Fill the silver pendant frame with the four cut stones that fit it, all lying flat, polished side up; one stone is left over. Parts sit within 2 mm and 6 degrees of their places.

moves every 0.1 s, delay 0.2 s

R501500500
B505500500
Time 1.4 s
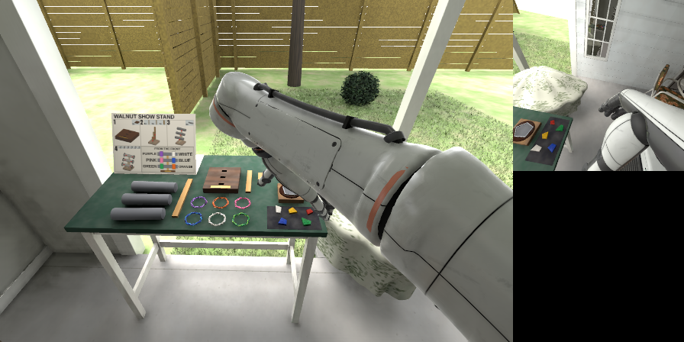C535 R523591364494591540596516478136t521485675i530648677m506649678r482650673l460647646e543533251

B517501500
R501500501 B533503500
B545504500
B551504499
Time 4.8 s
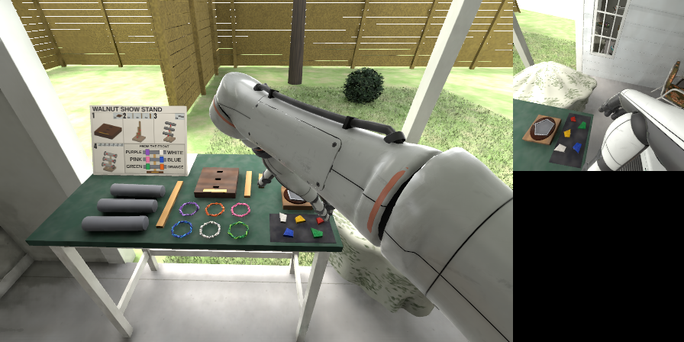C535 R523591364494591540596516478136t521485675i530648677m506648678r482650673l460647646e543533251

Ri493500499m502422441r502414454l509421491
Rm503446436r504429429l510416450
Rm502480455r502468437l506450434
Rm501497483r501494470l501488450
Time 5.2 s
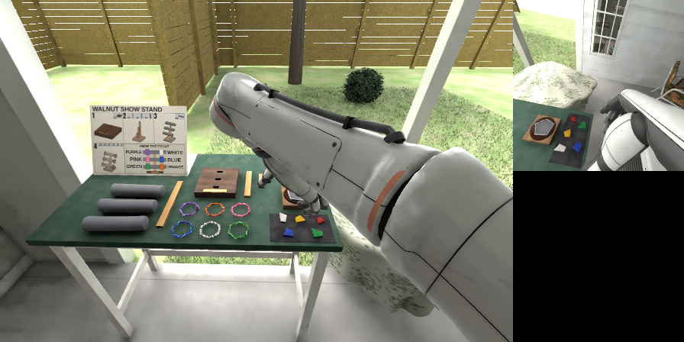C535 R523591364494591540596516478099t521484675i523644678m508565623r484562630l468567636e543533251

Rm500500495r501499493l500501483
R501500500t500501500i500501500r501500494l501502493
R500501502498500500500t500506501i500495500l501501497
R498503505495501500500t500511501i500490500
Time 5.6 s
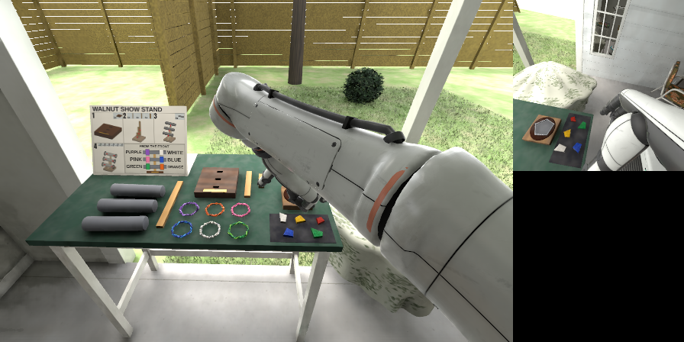C535 R523591364494591540596516478097t522485675i522643678m509562606r486556598l470555587e543533251

R496510510491502499500t500515501i500488500
R494519515488502498500t500513501i500491500
R492529519487502498500t499505500i499495500
R491535520487502498500t499505500
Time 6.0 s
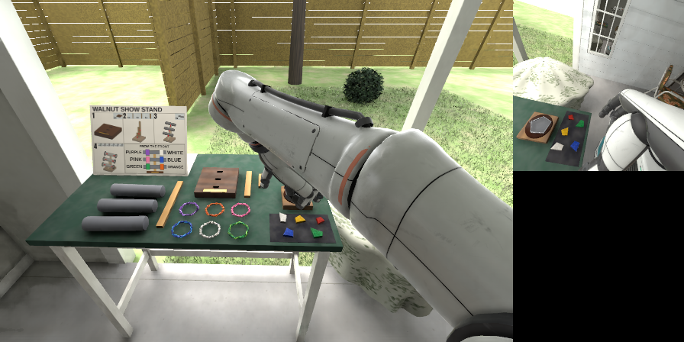C535 R521596368496596528596512474075t522500677i522631678m508562606r486557594l470556585e537533261

R493539517487502499500t500504500i500496500m500500499r500500499l500500499
R495541513487502499500t500499500i500501500l500499500
R498533507489501499500t500501500i500498500l501500500
R500523503492501499500i500501500l500500501
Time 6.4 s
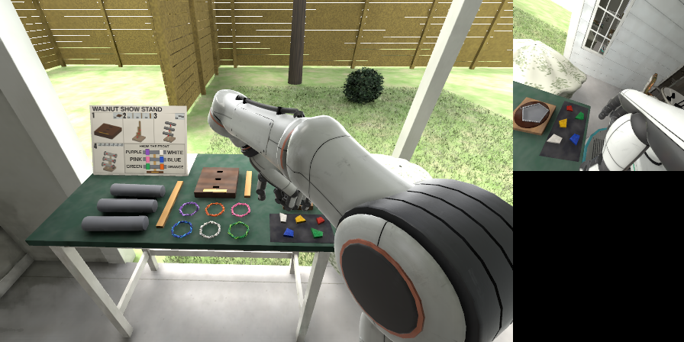C535 R518615374500600505595502469070t521503677i521628678m508562605r486557593l470555584e528537281

R501511500m500500501
hold
hold
R501499499500500501500r500500501
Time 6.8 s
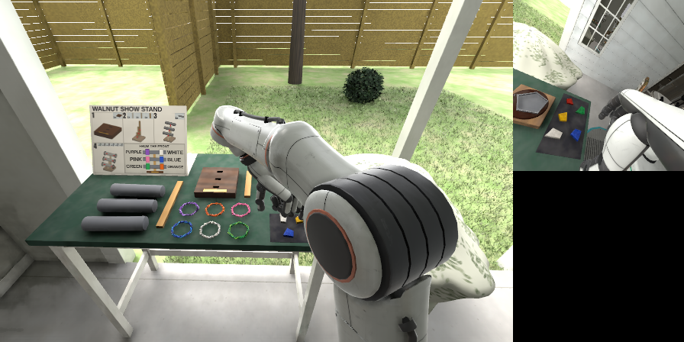C535 R518620375500600500595500468068t521505677i521627678m508562606r486557593l470555585e526539287

hold
R501499499500500500500
hold
hold
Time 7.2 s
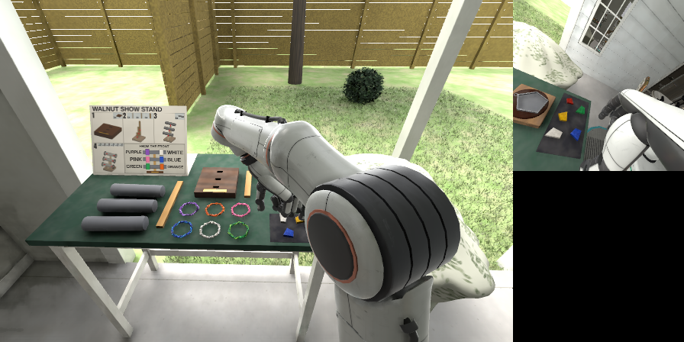C535 R518620375500600500595500468068t521505677i521627678m508562606r486557594l469555585e526539287

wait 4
R502499499
hold
hold
hold
R509500502500496500500t500503500i500497500
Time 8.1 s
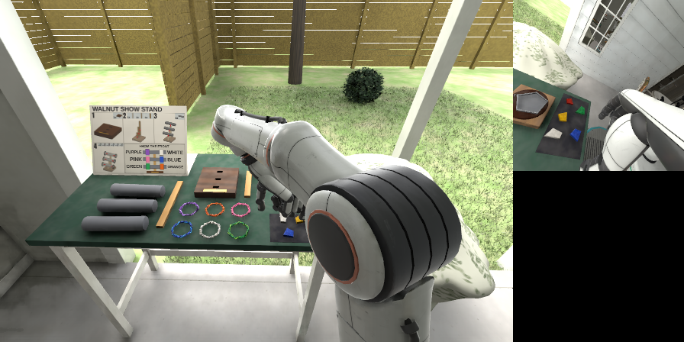C535 R518620375500600500595500468068t521505677i521627678m508562606r486557594l469555585e526539287

R518503507500492500500t500509500i500491500
R529510512500488500500t500511500i500489500
R537516515500486500500t500511500i500489499
R541521517500485501500t501509497i500489490
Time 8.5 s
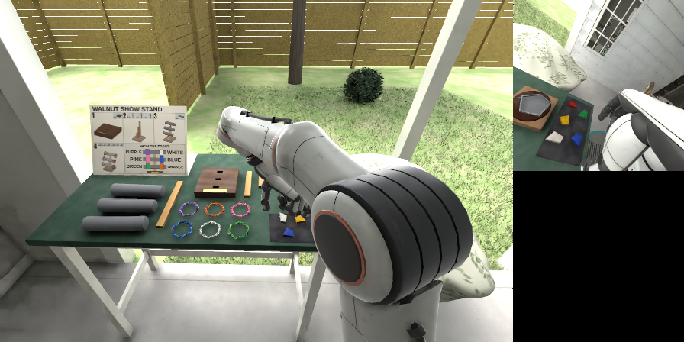C535 R525622378500600500598500479057t521512677i521619678m508562606r486557594l469555585e528538286

R540522517501485500500t500509492i500488484
R541523517502485500500t501510485i502488481
R539522516502485500500t500508485i502490488
R536522515502485500500t500503491i502490494
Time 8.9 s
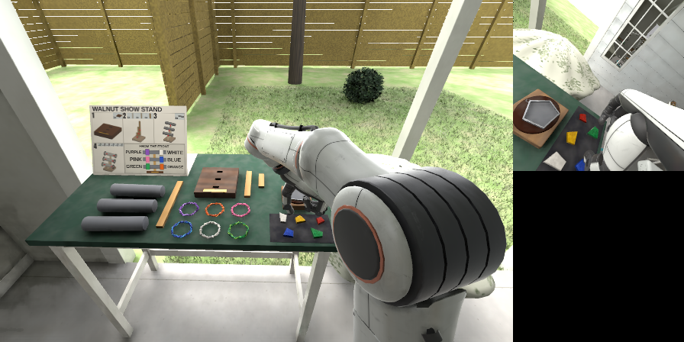C535 R542632386499600499600501502035t522526669i522603662m508562606r486557594l469555585e533538285

R531522513502485499500t501506492i500498499
R520517507502487499500t502510495i501496500
R508512502502491499500t500502499i500498499m500500499r500500499l501500499
R501505499502495499500t500504500i501492497m500500496r500500496l501501497
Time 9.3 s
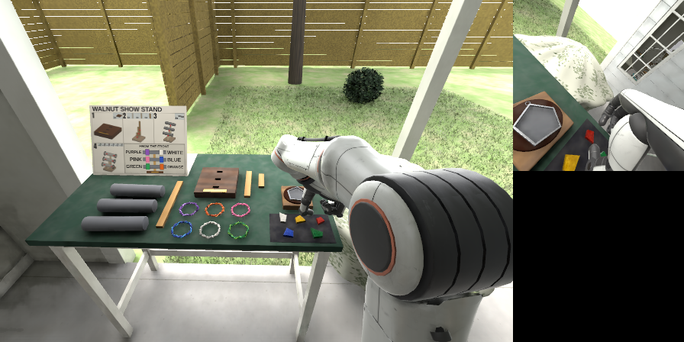C535 R555641391499600499597501523023t523534656i524596657m509562606r486557594l469555585e536537284

R500501499t500499499i500498500m500499500r499500500l500500499
Rm500500501
R500500499500500500500t501502498r500500502
Rt501504498i501497499
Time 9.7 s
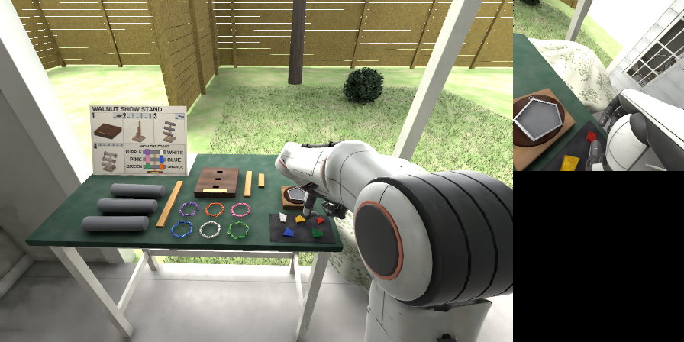C535 R555643391500600500596500527019t523536655i524592656m509561605r486557593l469556584e536537283

Rt501509497i501492496m500500496r500500496l501501497
Rt500502500i500499499m500500501r499500500l501500500
Rt500500501i499503501r500500501l501500501
R501500499
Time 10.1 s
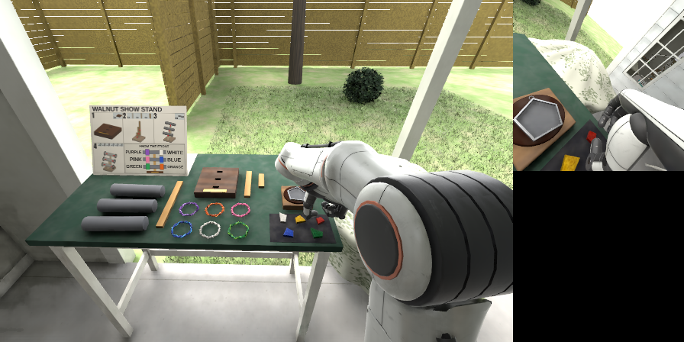C535 R555643391500600500596500528010t524543653i525588654m509561603r486557591l470556582e536537284

R501503500l500500501
R501507500
R501511499500501500500
R501512499
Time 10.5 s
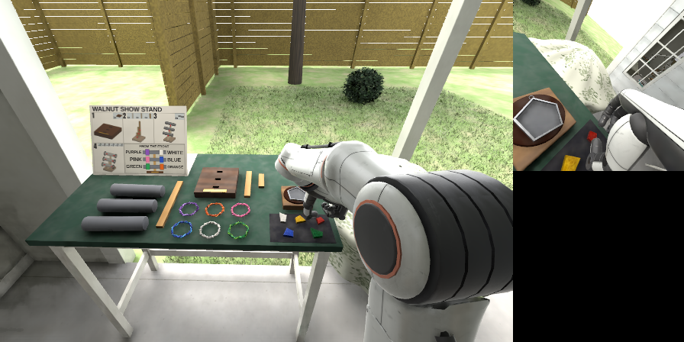C535 R555645392500600500596500528015t524541654i524592656m509562606r486557594l470556585e536537284

R501510499
R501507499
hold
hold
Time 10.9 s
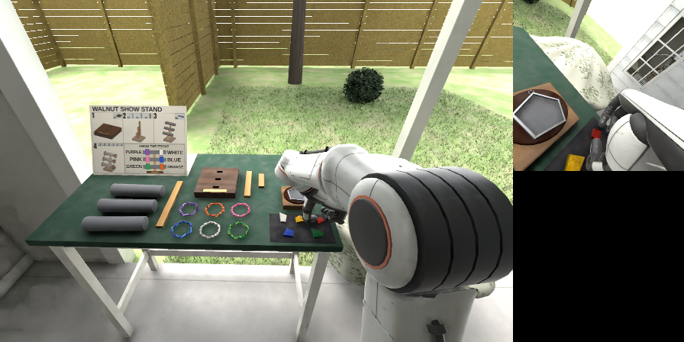C535 R555649392500600500596500527015t524541654i524593656m509562606r486557594l470556585e535538287

R500499499
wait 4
Rt500506500i500495500
hold
hold
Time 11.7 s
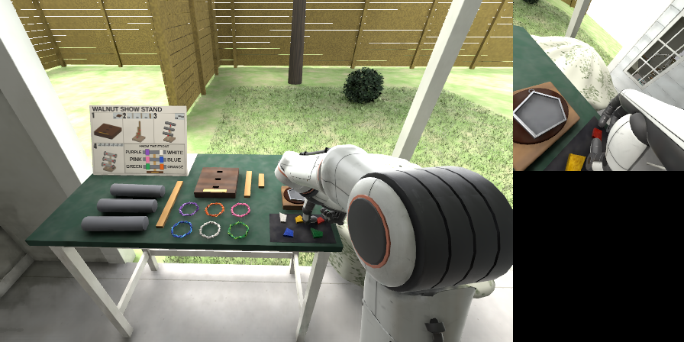C535 R555650392500600500596500527014t524541654i524592656m509562606r486557594l470556585e535538287

Ri501495500
Ri500495500
R501500500t500501500i500495500
Rt500499500i500499499
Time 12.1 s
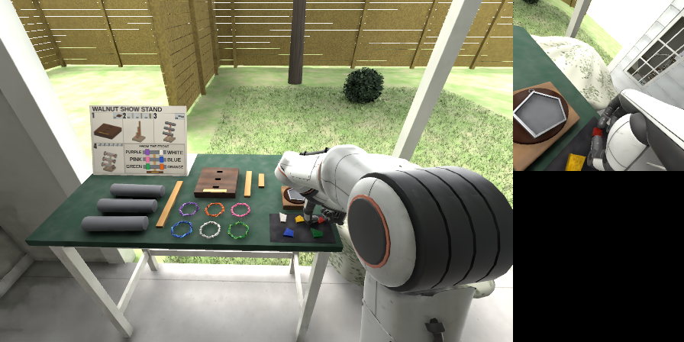C535 R555650392500600500596500527006t524546655i525586657m509562606r486557594l470556585e535538287

R500500499t501503498i501497497m500500497r500500497l501500498
Rt501506497i501494496m500499495r500500496l501501496
Rt501507497i501493497r500500496
Rt501508497i501492497m500500495r500500496l501501496
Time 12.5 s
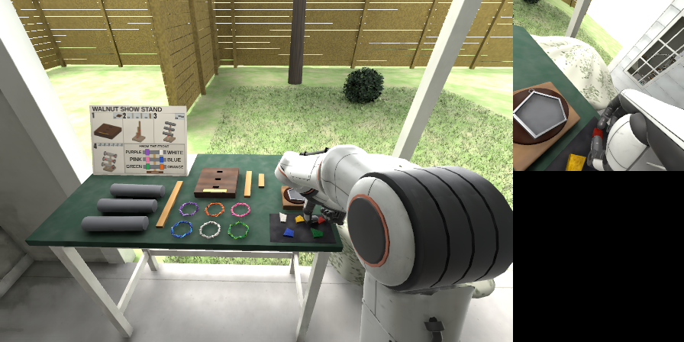C535 R555650392500600500596500527006t524546654i525585656m509561603r486557592l470556583e535538287

Rm500500495r500500496l501501497
Rt501509497r500500496l501501497
Ri502491496m500500496r500501496l500501497
Rt501509496m500500496r500501496l500500497
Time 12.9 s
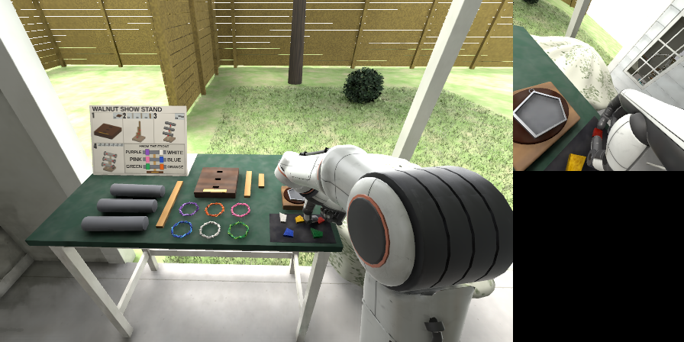C535 R555650392500600500596500527006t525546655i525585656m509561597r486557586l470557578e535538287

Rm500500496r499501496l500501497
Rm500501496r499501496l500501497
R501496499
R501490499m500502498r500502498l500501498
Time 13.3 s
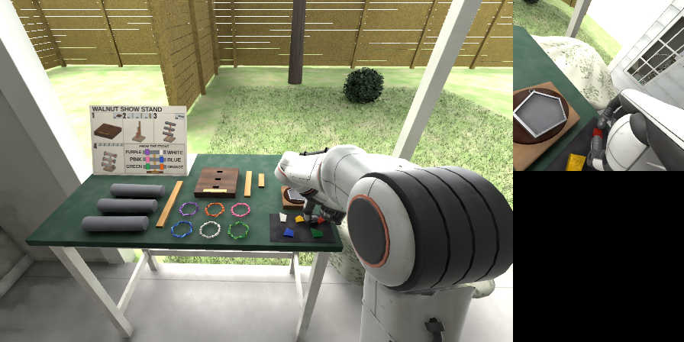C535 R555650392500600500596500527006t525546655i526585657m509561592r486558582l470558574e535538287

R500483500501496500500
R499477501501490500500m500502498r500502499
R498476502500486501500
R495481505500483501500
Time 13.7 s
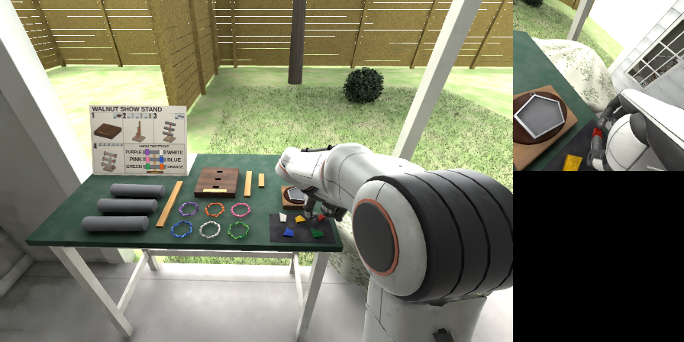C535 R555643392500600501594499534007t525546655i526585657m509563590r486560580l469559572e536537282

R492488509500481500500
R490494511500481500500
R489498512501481501500
R488499512501481501500
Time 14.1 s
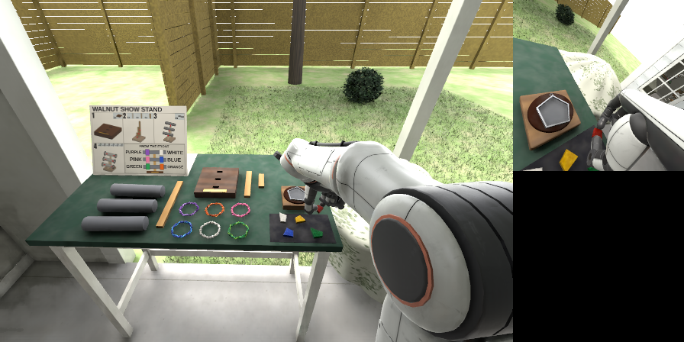C535 R552638396500600500582500558008t525546655i526585657m509564589r486560580l469559572e537535277

R488499512501481501500
R488499513501480501500
R489499513501480501500
R489499513501481501500
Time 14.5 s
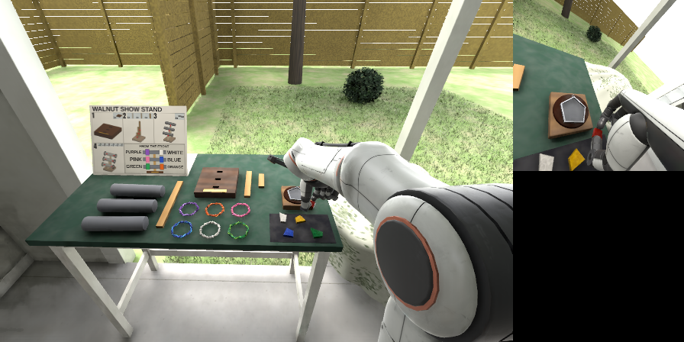C535 R546638401500600499561500579008t525546655i526585657m509564589r486560580l469559572e538535277

R488499513501481501500
R488499513501481501500
R489499512501481501500
R489500512501481501500
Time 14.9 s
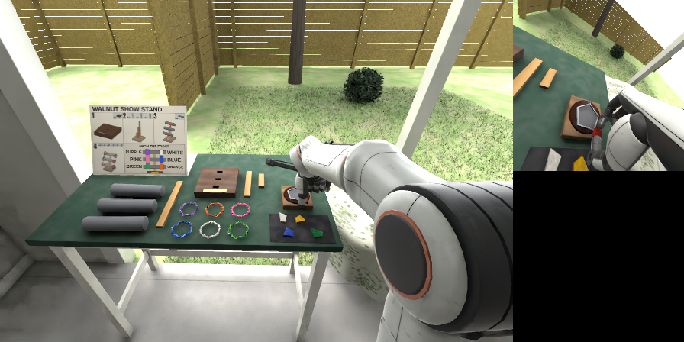C535 R541638407501600499536501593008t525546655i526585657m509564589r486560580l469559572e538536279

R489501512501481502500
R489502512501481502500
R491502510501483501500
R494502507501486501500
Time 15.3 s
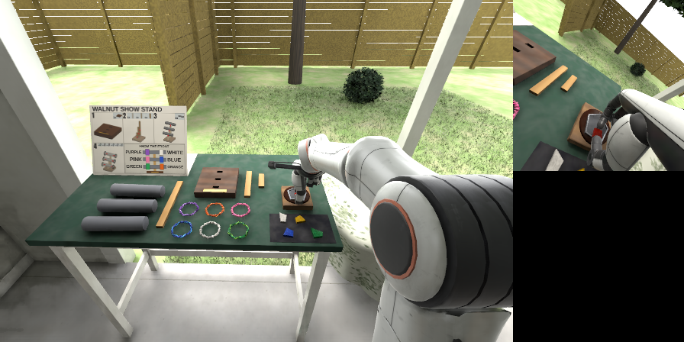C535 R536638413500600499507501600008t525546655i526585657m509564589r486560580l469559572e539537283

R497502503501490502500
hold
R500500499
hold
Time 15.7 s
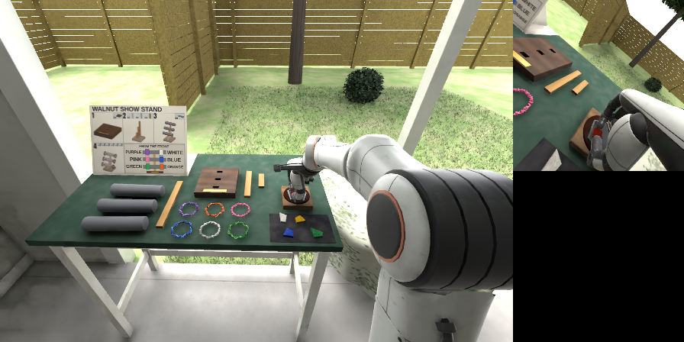C535 R535639415500600500492500600008t525546655i526585657m509564589r486560580l469559572e540538286

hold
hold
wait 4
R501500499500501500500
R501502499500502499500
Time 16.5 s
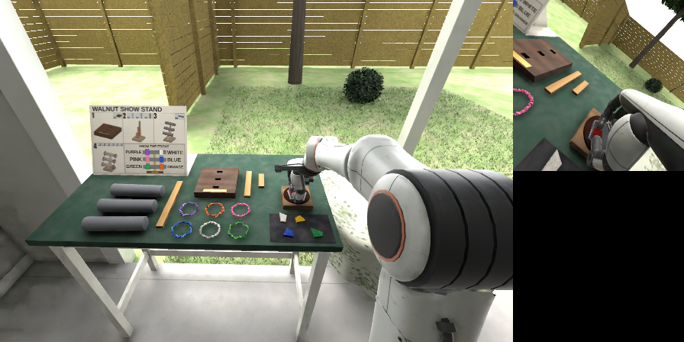C535 R534640415499600500492500600008t525546655i526585657m509564589r486560580l469559572e540538286

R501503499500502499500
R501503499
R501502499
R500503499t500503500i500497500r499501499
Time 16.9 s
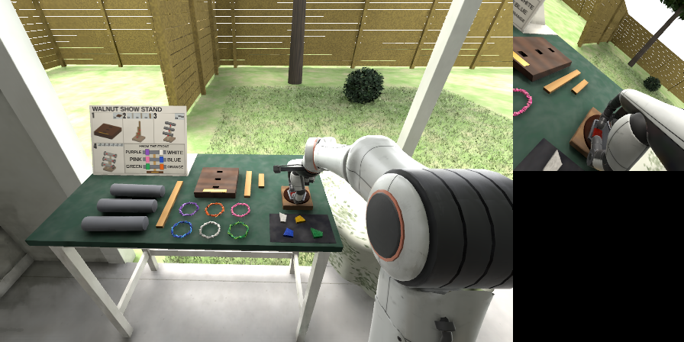C535 R535641415500600500495500600000t525552652i527579653m509564589r486560580l469559572e540538287

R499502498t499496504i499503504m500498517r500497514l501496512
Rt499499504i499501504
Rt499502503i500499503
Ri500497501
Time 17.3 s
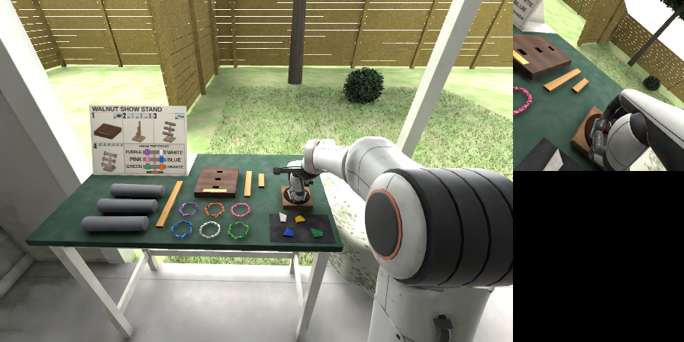C535 R535642415500600500495500600000t525553653i527577655m509562597r486558587l470556578e540538287

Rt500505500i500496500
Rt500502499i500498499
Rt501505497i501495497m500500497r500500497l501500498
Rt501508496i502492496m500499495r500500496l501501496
